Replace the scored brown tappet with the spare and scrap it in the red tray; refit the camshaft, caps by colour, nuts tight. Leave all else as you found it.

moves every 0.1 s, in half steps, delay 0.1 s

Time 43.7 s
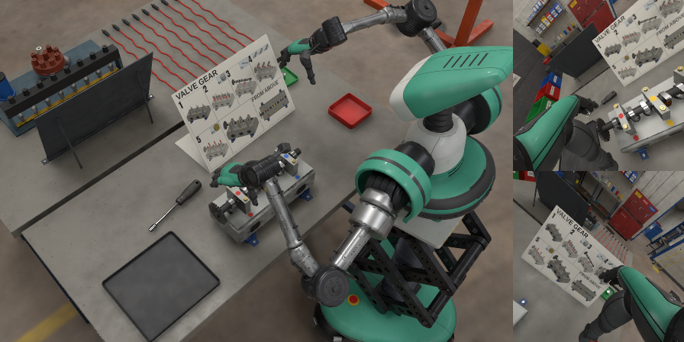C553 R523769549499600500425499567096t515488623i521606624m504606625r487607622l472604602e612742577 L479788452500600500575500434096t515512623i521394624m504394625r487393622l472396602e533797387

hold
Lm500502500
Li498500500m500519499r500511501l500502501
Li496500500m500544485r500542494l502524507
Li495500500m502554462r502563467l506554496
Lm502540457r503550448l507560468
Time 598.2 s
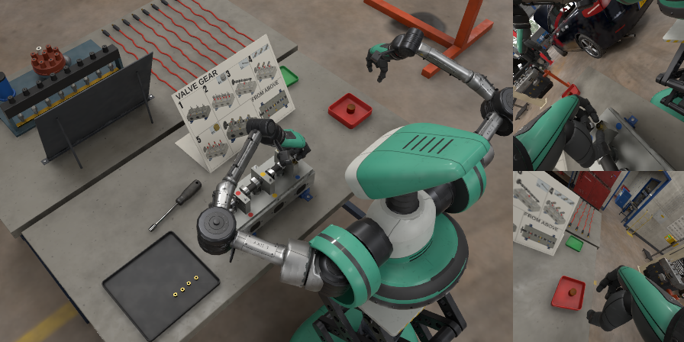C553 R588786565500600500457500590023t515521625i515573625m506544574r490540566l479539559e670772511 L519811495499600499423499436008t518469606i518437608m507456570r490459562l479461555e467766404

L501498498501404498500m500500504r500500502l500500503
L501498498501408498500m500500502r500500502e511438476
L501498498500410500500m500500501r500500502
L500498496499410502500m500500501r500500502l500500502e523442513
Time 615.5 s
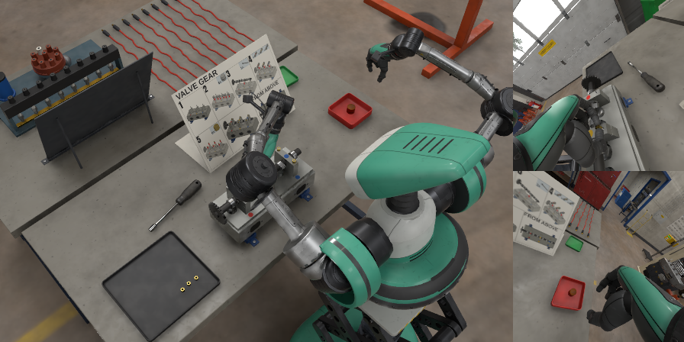C553 R588786565500600500457500590023t515521625i515573625m506544574r490540566l479539559e670772511 L490809488500600499557501582000t517465606i520445608m507455563r490457556l478458551e489743429

L498508499503542499500e496482482
L497504501501582498500e501458464
L497498501500600500500
L497500501500602500500
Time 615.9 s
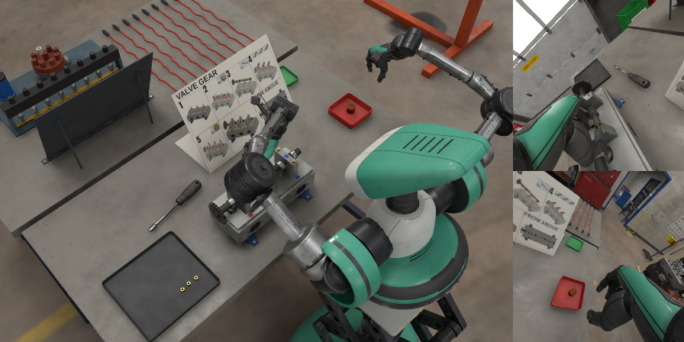C553 R588786565500600500457500590023t515521625i515573625m506544574r490540566l479539559e670772511 L490810488500600500585500553000t516464606i520444608m507455563r490457556l478458551e488737422

L497500501500602500500
L497500501500602500500
L499500504500602500500
L499500504501602498500e458518412
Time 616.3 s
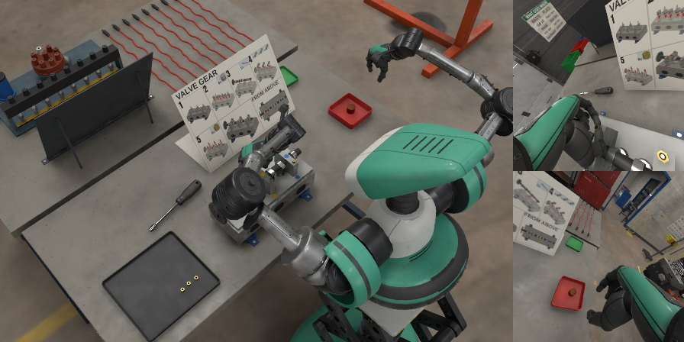C553 R588786565500600500457500590023t515521625i515573625m506544574r490540566l479539559e670772511 L489810488500600500598500479000t516465606i520445608m507455563r490457556l478458551e479737407

L499500504501604498500
L499500502500604500500t503493497i501508495e464536414
L501500503500600500500
L501500503501598498500
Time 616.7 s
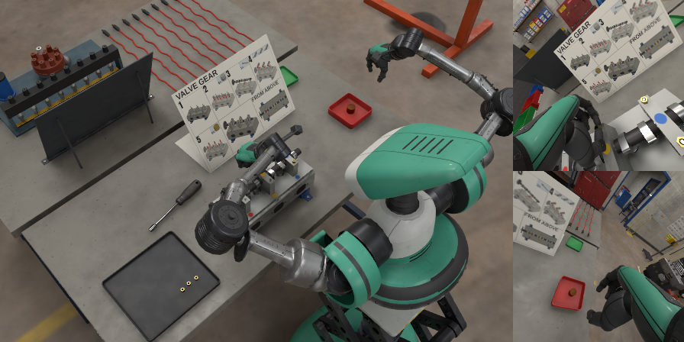C553 R588786565500600500457500590023t515521625i515573625m506544574r490540566l479539559e670772511 L489810489499600499556500417000t517465606i520445608m507455563r490457556l478458551e471744389

L501500503501594498500
L502500501501588498500
L504500501500588500500e481558495
L504500501502592501500e477576515
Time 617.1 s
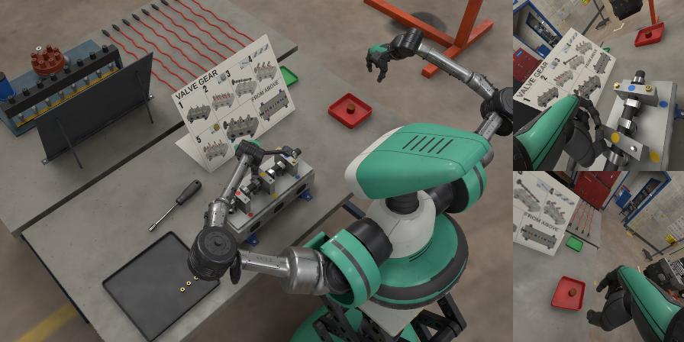C553 R587786565500600500457500590023t515521625i515573625m506544574r490540566l479539559e670772511 L489810489500600499499499400000t518465607i521445608m507455563r490457556l478458551e467752383

L502500501501596498500
L502500501500600500500
L503500499500602500500
L503500499500604500500e508520582
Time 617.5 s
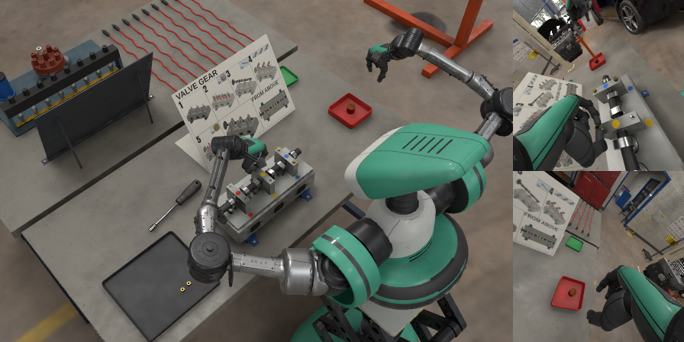C553 R588786565500600500457500590023t515521625i515573625m506544574r490540566l479539559e670772511 L490810489500600500428500430000t518465607i521445608m507455563r490457556l478458551e465766393

L503500499500606500500
L503500499500604500500e524506595
L501500498499604502500e533492594
L501500496499604504500
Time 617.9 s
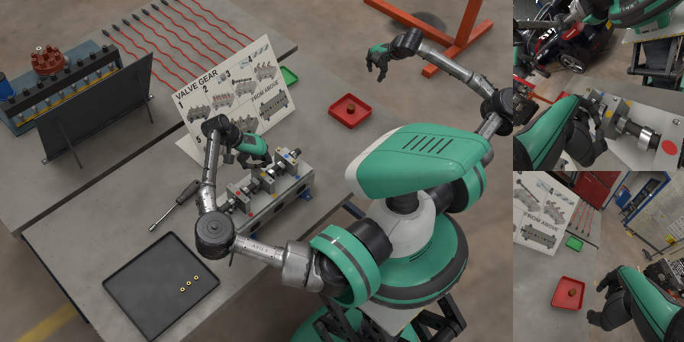C553 R588786565500600500457500590023t515521625i515573625m506544574r490540566l479539559e670772511 L490810489501600501400501500000t518465607i521445607m507455563r490457556l478458551e469768412

L501500498499588504500e537492578
L501498498497550501500
hold
Lt501493497i499507496
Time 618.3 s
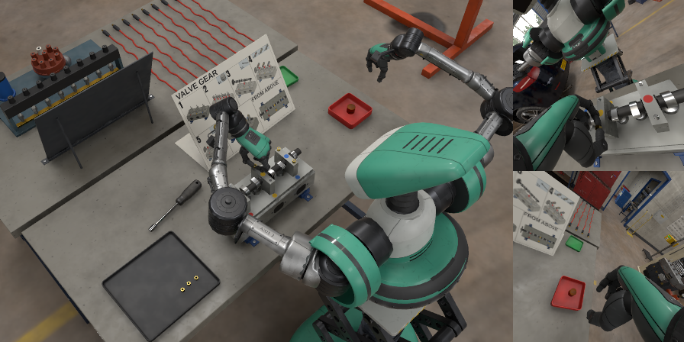C553 R588787566500600500457500590023t515521625i515573625m506544574r490540566l479539559e670772511 L491810489501600501412501548000t519465607i521445608m507455563r490457556l478458551e474767422

Li499506496
Lt501496498i500504498
L500500500499502502500t500499500i501501500
L499500502499504502500t500501500i502499500
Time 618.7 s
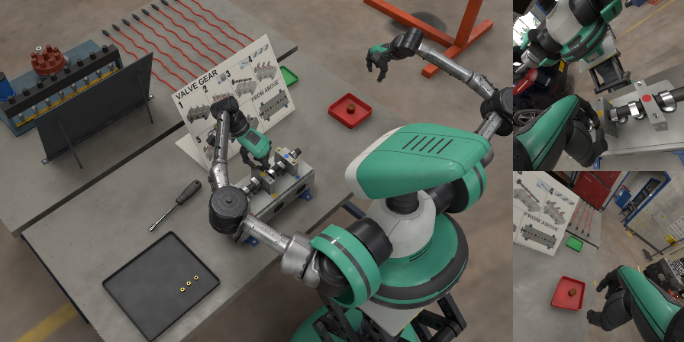C553 R588786565500600500457500590023t515521625i515573625m506544574r490540566l479539559e670772511 L491810488501600500413501549001t519466607i519445607m507455563r490457556l478458551e474767422

Lt500501500i501498500
L499500502500486500500t500502500i501498500
L497500501500446500500t500503500i501498500e478498457
L497500501499410502500t500504500i501496500
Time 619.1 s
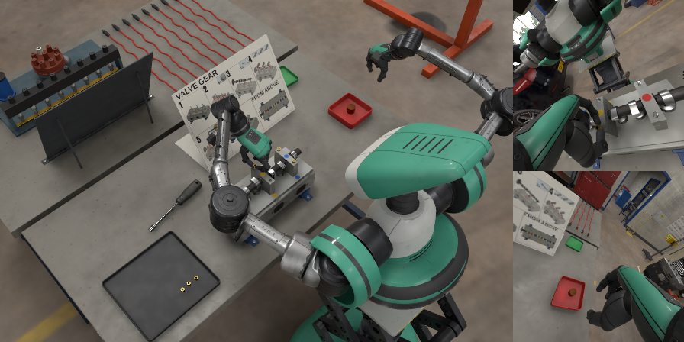C553 R588786565500600500457500590023t515521625i515573625m506544574r490540566l479539559e670772511 L491810489500600500412500547003t519467607i520443608m507455563r490457556l478458551e474767422

L496498500500396500500t499502500i499495500m500501504r500500503l501502502e462496407
L496498499503396499500t499500500i498496500m500502507r500501504l501503503
L498498499502396501500i498498500m500502507r500502507l500502505
L498498499502394501500i498499500m500500506l500501504e484482406
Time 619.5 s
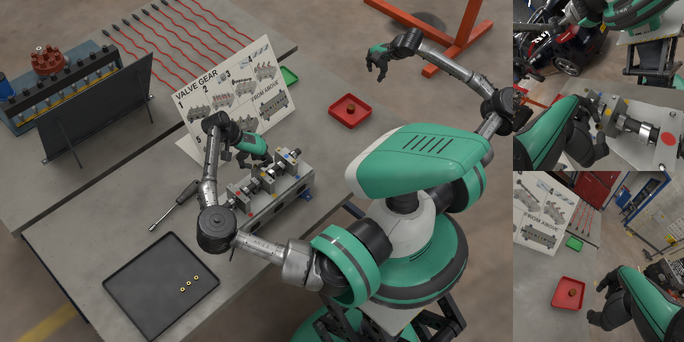C553 R587786565500600500457500590023t515521625i515573625m506544574r490540566l479539559e670772511 L490810489499600499405499469008t518470607i520437608m507457568r490458559l479461554e466766401

L498498499503394499500m500499504r500499503
L499498497503398499500m500499503r500500502l501500502
L499498497502404501500r500500502e506466445
L499498497502408501500l501500502
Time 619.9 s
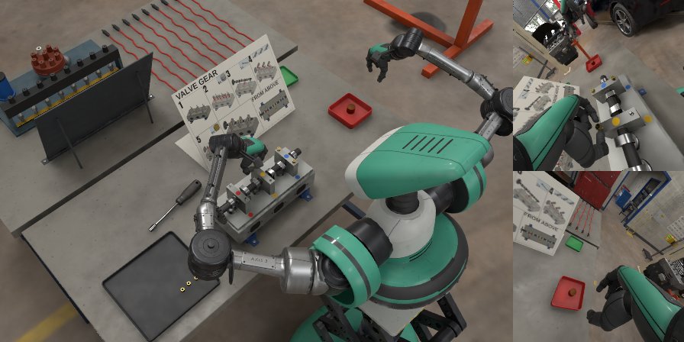C553 R588786565500600500457500590023t515521625i515573625m506544574r490540566l479539559e670772511 L489810489500600499453499412008t518470607i518437608m507457573r490459564l479461557e465760385

L501498498502410501500r500501501
L503500499500410500500r500501501l500500501
L501500498500406500500e514456520
L501498498499404502500
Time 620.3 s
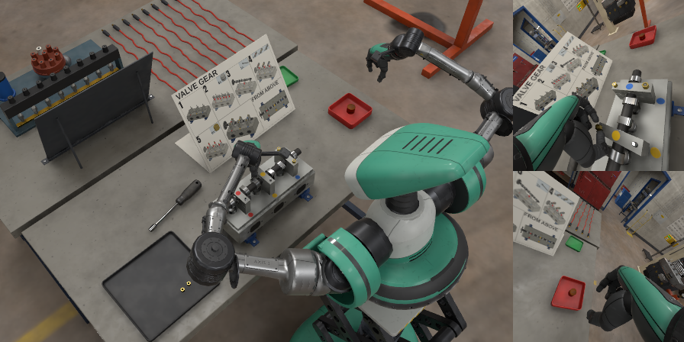C553 R588786565500600500457500590023t515521625i515573625m506544574r490540566l479539559e669772511 L489810489501600499518499402008t518470607i518437608m507457574r490460566l479461559e467752385

L501498498499400504500
L501500498499396504500e526458580
L501500498499396504500
L501500496499396504500e540466594
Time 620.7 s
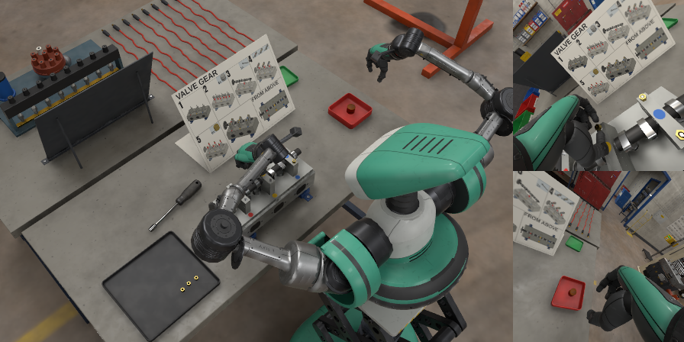C553 R588786565500600500457500590023t515521625i515573625m506544574r490540566l479539559e670772511 L489810488501600500580500440008t518470607i518437608m507457574r490460566l479461559e472744399

L503500497497396501500
L504498500497396501500t500499499i500501500e543490591
L504500500497396501500t499495499i500505500
L504500500497396501500e549494576
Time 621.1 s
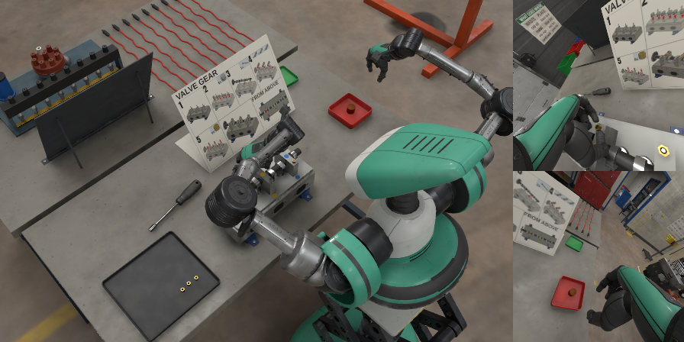C553 R588786565500600500457500590023t515521625i515573625m506544574r490540566l479539559e670772511 L490810488500600501599499512007t518469607i518437608m507457574r490460566l479461559e481742418

L505500498497396501500t500496500i501505500e558482567
L504498500497396501500t501499500i501505500e551492558
L502498501498422499500t501503500i501505500
L500500500498464499500t500501499i500501499
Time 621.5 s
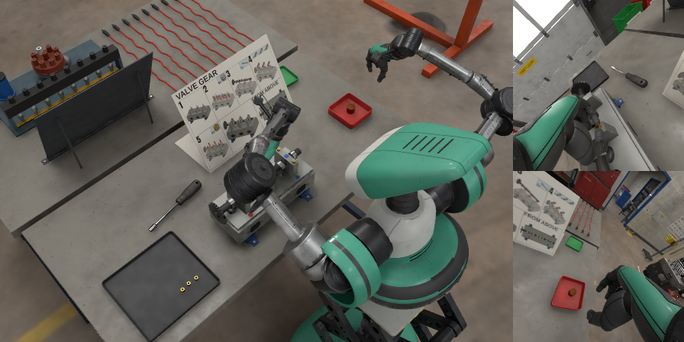C553 R588786565500600500457500590023t515521625i515573625m506544574r490540566l479539559e670772511 L491810488500600500564500577001t518466606i519443609m507457574r490460566l479461559e490741429

Lt500498498i500504497m500500499r500500498l500499499
Lt501494497i501506495m500500497r500500497l501500497
Li501505497r500500497l501499497
Lt500494498i501507497m500500497r500500497
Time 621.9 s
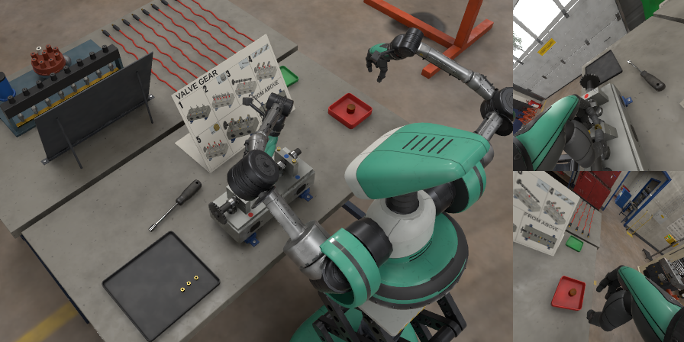C553 R587786565500600500457500590023t515521625i515573625m506544574r490540566l479539559e670772511 L490810488500600500557500582000t518466605i519444607m507456573r490460564l479461558e490741430

L500498500500512500500m500500497r500500497l501500498
L500498500500552500500m500500497r500500497l500500498
L498498499500590500500m500500497r500500497l500500498e485472456
L498498499501608498500m500500497r500499497l500500498
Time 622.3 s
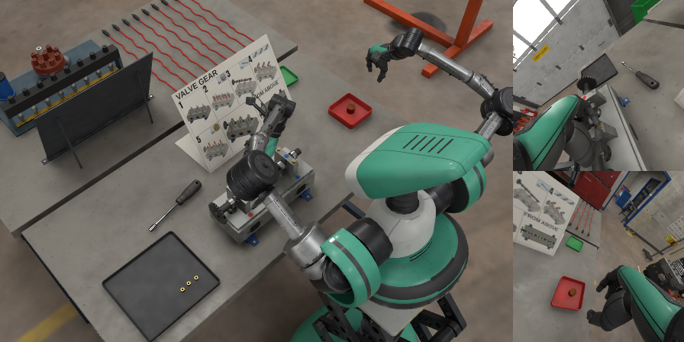C553 R588787566500600500457500590023t515521625i515573625m506544574r490540566l479539559e670772511 L490810488500600499570500572000t518465605i519444608m507456569r490460561l479460555e489740428

L498498499500612500500t501494497i502508496m500500497l500499498e467478428
L497498501500614500500m500500497r500499498l500499498
L497498501501614498500e457498409
L497498501501612498500m500499498r499499499l500499499
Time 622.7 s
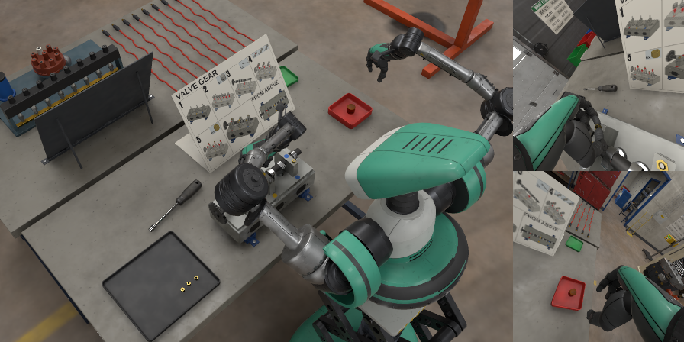C553 R588786565500600500457500590023t515521625i515573625m506544574r490540566l479539559e670772511 L490810488500600499599500487000t518465606i520445608m507456564r490459557l479459552e480736408

L499498502503612499500e454528400
L499500502503612499500
L499498502501610498500i500507496r500499499
L499498502501600498500e474546437
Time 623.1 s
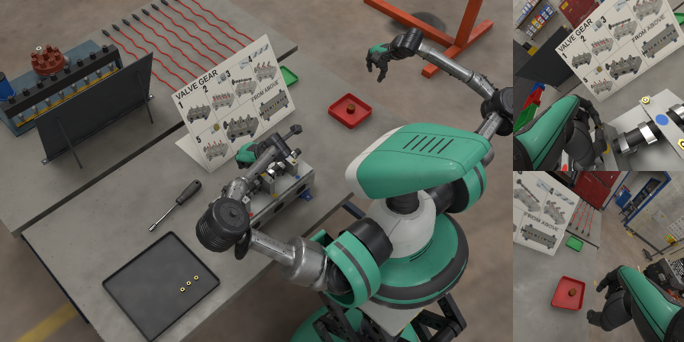C553 R588786565500600500457500590023t515521625i515573625m506544574r490540566l479539559e670772511 L489810488500600499557500418000t518465606i520445608m507455563r490458557l478459551e471744389

L499498502503590499500
L499498502503586499500
L501498503501586498500e478564492
L501498503501588498500e475582514
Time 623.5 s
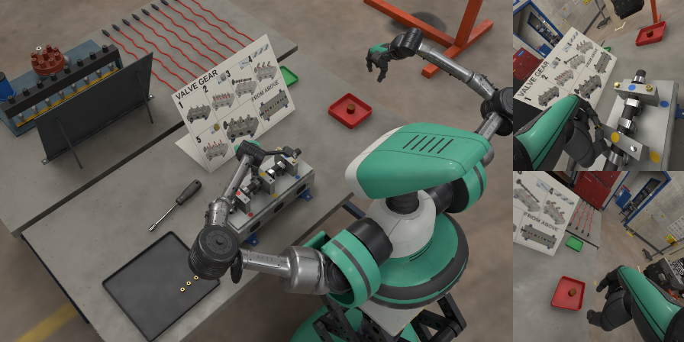C553 R588786565500600500457500590023t515521625i515573625m506544574r490540566l479539559e670772511 L489810489499600500492500400000t518465606i519445608m507455563r490458556l478458551e467754383

L501498503499594497500e480588535
L502498501499602497500
L502498501499608497500
L502498501499612497500
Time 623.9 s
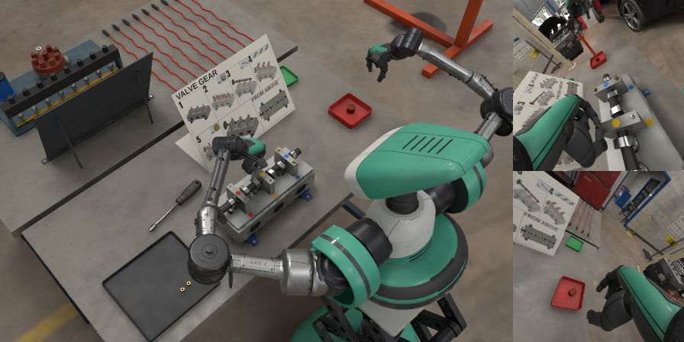C553 R588786565500600500457500590023t515521625i515573625m506544574r490540566l479539559e670772511 L489810489499600500429499430000t519465606i519445608m507455563r490458556l478458551e464768394

L503498499499614497500e520510601
L503500499499614497500i501506496r500499500
L503500499496614499500t500498499i501503498
L503498499496612500500t500501500i500501500r500501500e546496599
